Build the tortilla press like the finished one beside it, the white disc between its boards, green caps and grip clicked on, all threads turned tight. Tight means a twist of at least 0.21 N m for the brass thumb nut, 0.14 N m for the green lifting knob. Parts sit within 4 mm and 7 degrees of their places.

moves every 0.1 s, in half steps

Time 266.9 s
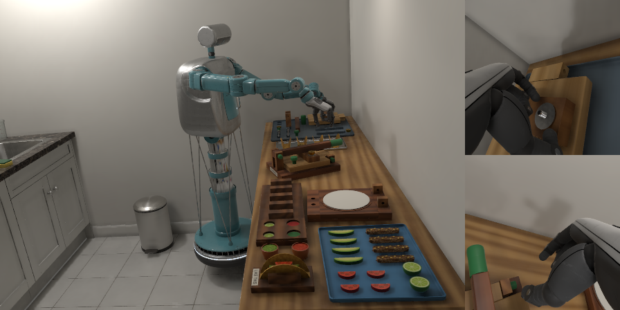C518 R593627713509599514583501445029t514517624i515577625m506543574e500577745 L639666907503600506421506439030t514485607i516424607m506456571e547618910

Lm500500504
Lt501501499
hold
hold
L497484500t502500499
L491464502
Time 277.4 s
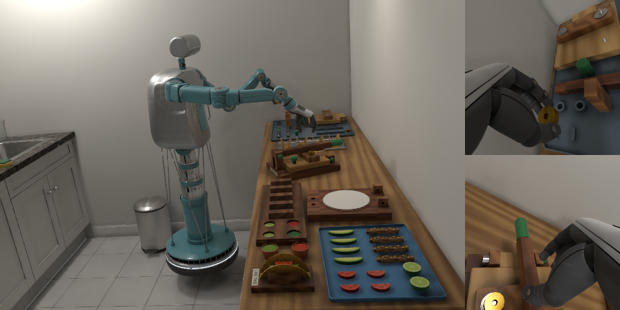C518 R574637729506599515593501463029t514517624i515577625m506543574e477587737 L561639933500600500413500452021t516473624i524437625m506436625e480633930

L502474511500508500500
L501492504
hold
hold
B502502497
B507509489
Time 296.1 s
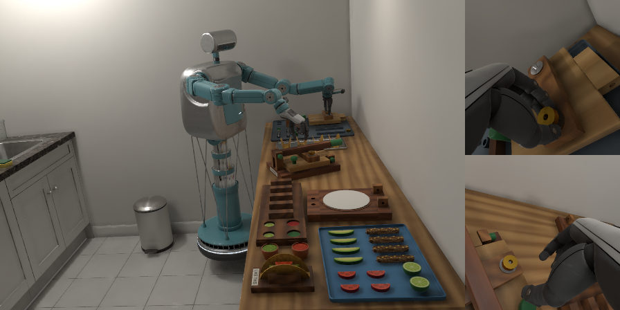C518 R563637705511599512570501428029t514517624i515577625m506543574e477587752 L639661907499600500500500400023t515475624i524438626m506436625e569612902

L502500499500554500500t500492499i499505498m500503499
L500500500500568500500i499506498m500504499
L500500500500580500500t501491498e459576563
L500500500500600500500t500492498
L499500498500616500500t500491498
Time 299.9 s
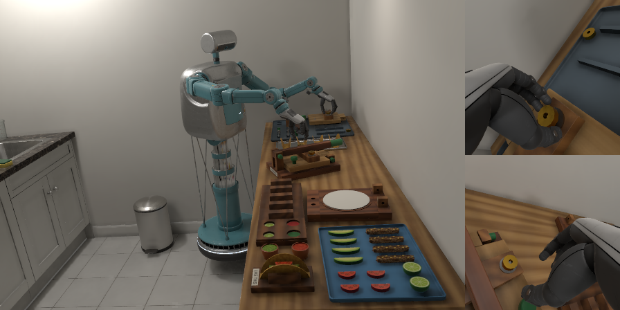C518 R562637705511599512570501428029t514517624i515577625m506543574e477587752 L639661907500600501405500532034t515478624i524429625m506429625e554632945

L503500500500378500500
L503500500500378500500
L502498499500378500500
L500498500501378502500
L499500498501378502500
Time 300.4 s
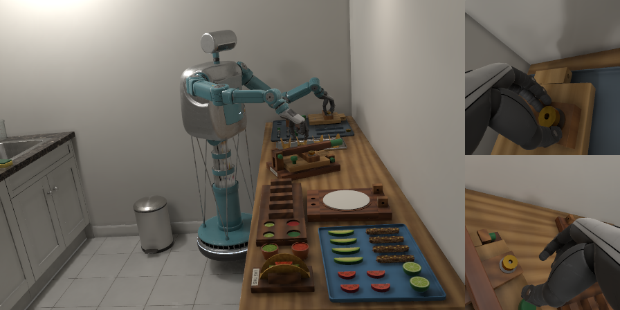C518 R562637705511599512570501428029t514517624i515577625m506543574e477587752 L639661907500600499430499429034t515478624i524429625m506429625e557634923

L500498497503388500500
L500498497504408502500
L499498498501424502500
L499498498500432500500
L499498498500456500500
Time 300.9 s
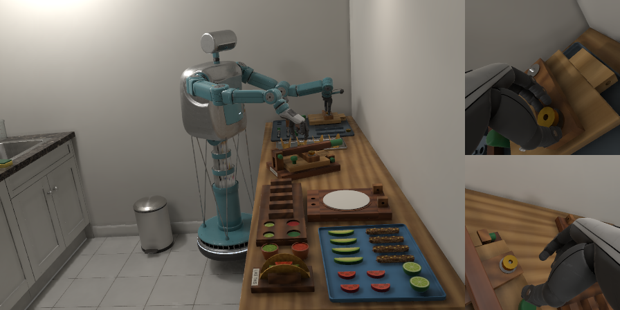C518 R563637705511599512570501428029t514517624i515577625m506543574e477587752 L639661907500600500498500400034t515478624i524429625m506429625e568616904

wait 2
L500500500500500500500
hold
L500500500
Lt500498500i500501500m500502500
Lt500496500i500504500m500505500
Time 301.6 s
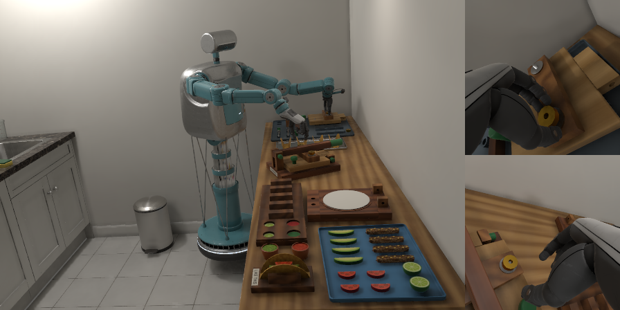C518 R563637705511599512570501428029t514517624i515577625m506543574e477587752 L639661907500600500501500400033t515477624i524429625m506430625e569612902

Lt500496500
Lt500496500m500505500
Lt500501500i500503500m500505500
Li500503500m500505500
Li500503501m501500500
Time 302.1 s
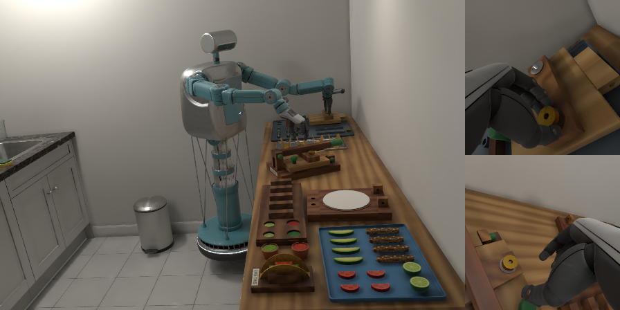C518 R563637705511599512570501428029t514517624i515577625m506543574e477587752 L639661907500600500502500400026t515476624i524435625m506436626e569612902

Li500503500
Li500504500
Li500506500
Lt500498500i500501500m499502500
Lt500494499i499502499m499504499
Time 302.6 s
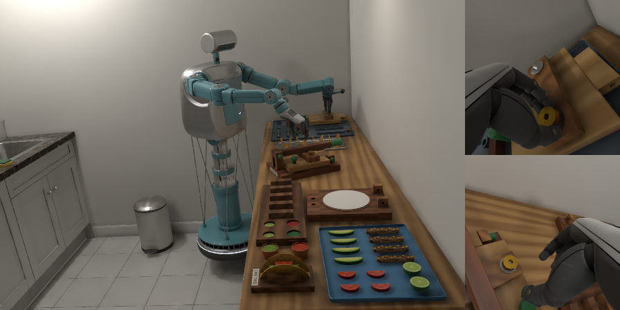C518 R563637705511599512570501428029t514517624i515577625m506543574e477587752 L639661907500600500502500400025t515476624i524437626m507436625e569612903

L502500499500504500500t500493499
L502500499500526500500i499503499
L500500500500552500500t501493499i499504499m500504499
L500500500500566500500
L500500500500578500500t500492499i499505499m500505499
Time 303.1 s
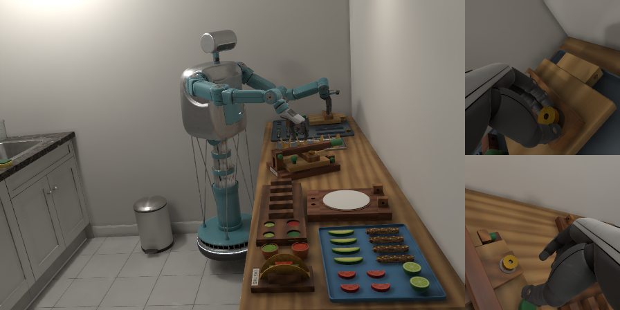C518 R563637705511599512570501428029t514517624i515577625m506543574e477587752 L639661907499600500464500407023t516475624i524437625m506437626e564624908

L500500500500598500500m500504498
L499500498500614500500t499491498m500504498e457556596
L499500498500620500500t499490498i500506499m500505498
L499500498500622500500t499489497i499507498
L499500498500622500500m500506498
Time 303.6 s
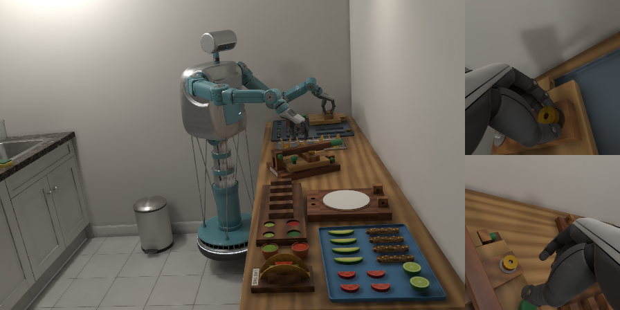C518 R563637705511599512570501428029t514517624i515577625m506543574e477587752 L639661907500600502401500486022t515474624i524437626m506436625e554637931

L500500500498622501500
L498500501498620501500
L498500501498620501500
L500500503498620501500
L503500503497612500500
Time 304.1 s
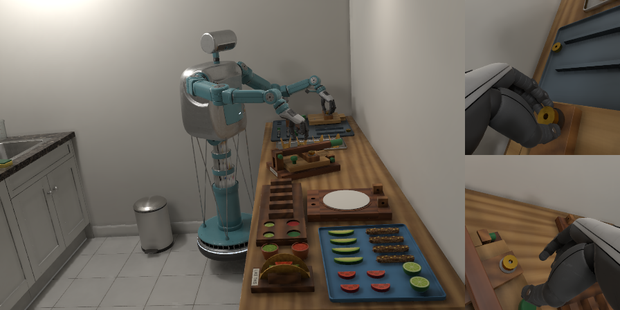C518 R562637705511599512570501428029t514517624i515577625m506543574e477587752 L639661907501600501443499582022t515474624i524437626m506437625e558627946

L503500503497592500500
L501500502498578501500
L501500502500566503500
L501498502500542503500
hold
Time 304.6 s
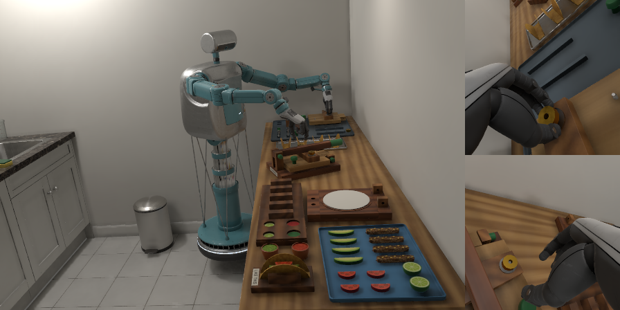C518 R563637705511599512570501428029t514517624i515577625m506543574e477587752 L639661907501600499496501600022t516474624i524437626m506437625e571611936

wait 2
L500500500500500500500t499494499i500503499m500503499
Lt500501500i500501500m500501500
Li500499500m500499500
Lt500502500i500498500m500498500
Lt500502500i500498500m500498500
Lt500503500i500497500m500497500
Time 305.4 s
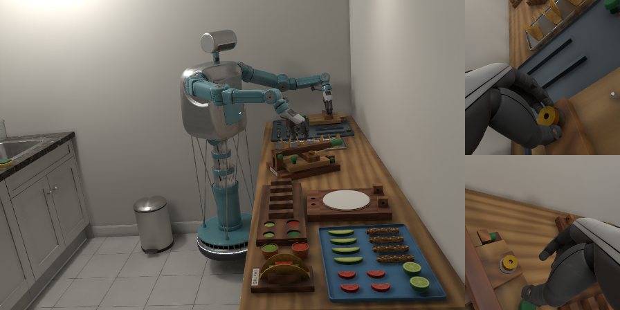C518 R563637705511599512570501428029t514517624i515577625m506543574e477587752 L639661907501600500496500600027t516477624i524435626m506435626e571611935

Lt500503500i500493500m500493500
L500500500t500501500m500494500
Li500496500
Lt500499500
L500500500500484500500
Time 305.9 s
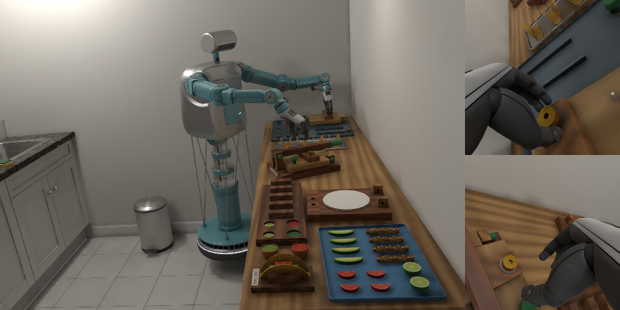C518 R563637705511599512570501428029t514517624i515577625m506543574e477587752 L639661907501600500495500600035t515478624i524429626m506428626e571610935

L501500502500454500500
L501500502500434500500
L500500500500422500500
L500500500500406500500e444560533
L500500500500392500500
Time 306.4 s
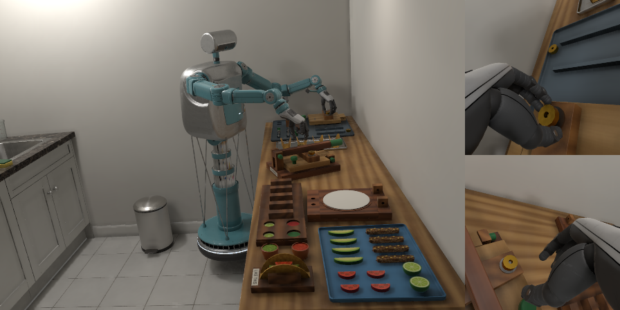C518 R563637705511599512570501428029t514517624i515577625m506543574e477587752 L639661907500600502432499573034t516478624i524429626m506428626e559625946

L499498498499384498500
L500498497499380498500
L502500499499378498500
L503500500500378500500
L503498500500378500500
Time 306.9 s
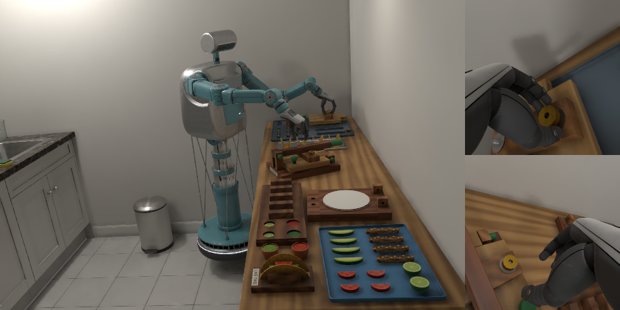C518 R563637705511599512570501428029t514517624i515577625m506543574e477587752 L639661907500600500404500472034t516478624i524429626m506428626e554635936

L502500499500378500500
L500500497501378502500
L500500497501384502500
L499498498503402500500
L499498498501422502500
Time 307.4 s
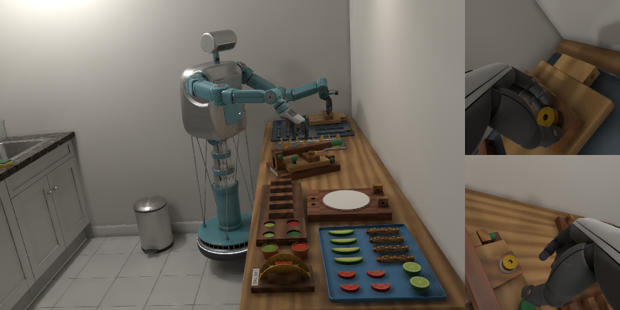C518 R563637705511599512570501428029t514517624i515577625m506543574e477587752 L639661907500600500472500404035t515478624i524429626m506428626e563626910

L500498500501430502500
L499498498501448502500
L497498497500476500500
L499500498500494500500
hold
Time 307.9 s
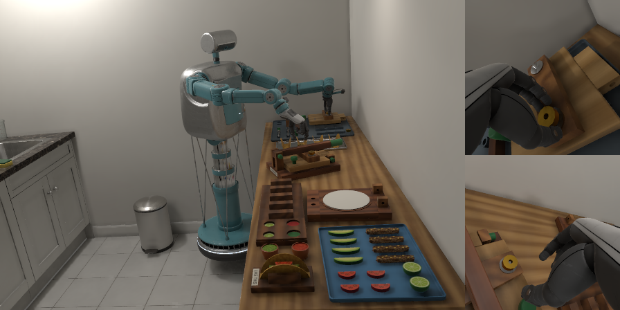C518 R562637705511599512570501428029t514517624i515577625m506543574e477587752 L639661907499600500502500400035t515478624i524429626m506428626e570612903

hold
hold
Lt500495500i500506500m500506500
hold
Li500507499m500506499
Lt500501500i500507500m500506500
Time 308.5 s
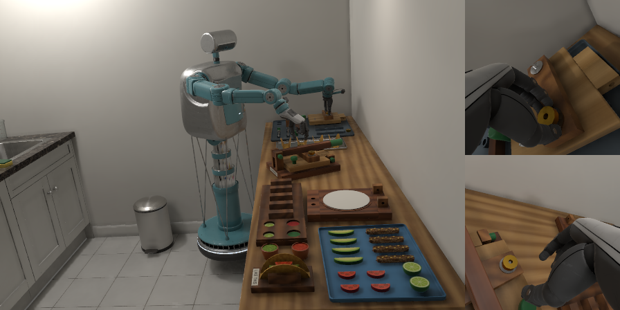C518 R563637705511599512570501428029t514517624i515577625m506543574e477587752 L639661907499600500501500400026t516475625i524434626m506434626e570611903

Li500506500m500506500
Lt500499500i499500500m500501500
Lt500492499i499500499m500501499
Lt501487498i499502499m500502498
Lt501486496i499505498m500504497
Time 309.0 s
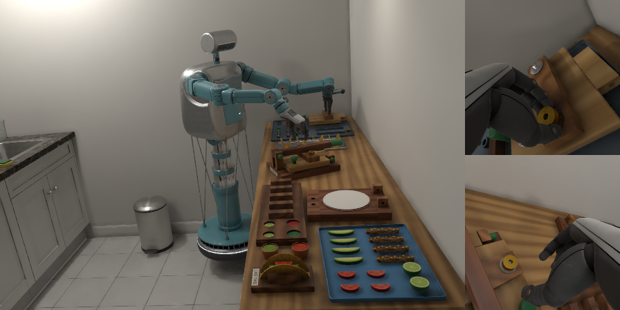C518 R563637705511599512570501428029t514517624i515577625m506543574e477587752 L639661907499600500501500400023t516474625i524436625m506436626e570611903

Lt501488497m500505497
L501500502500514500500t500487497i499507498m500507498
L501500502500540500500
L500500500500560500500
L500500500500570500500
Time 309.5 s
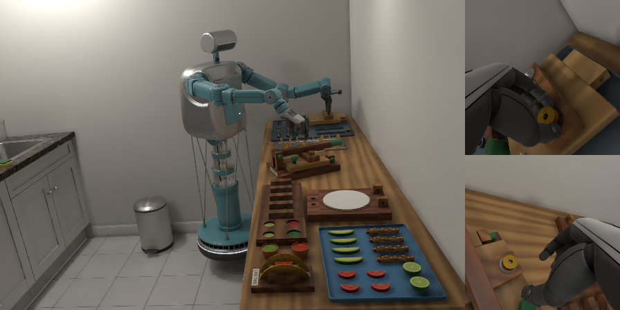C518 R562637705511599512570501428029t514517624i515577625m506543574e477587752 L639661907499600500476500403022t515474624i524437625m507436625e565622907

L500500500500588500500
L500500500500608500500e456564592
L500500500499618498500
L500500500500620500500
L498500501500622500500
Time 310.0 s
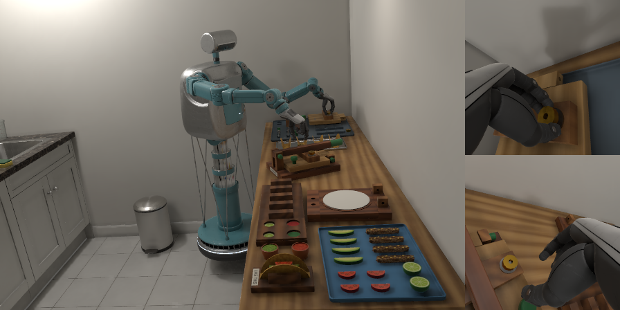C518 R562637705511599512570501428029t514517624i515577625m506543574e477587752 L639661907500600501407500464022t516474625i524437625m507436626e555636929

L498500501498622501500
L500500503498620501500
L500500503497620500500
L500500503497618500500
L503500503498614501500
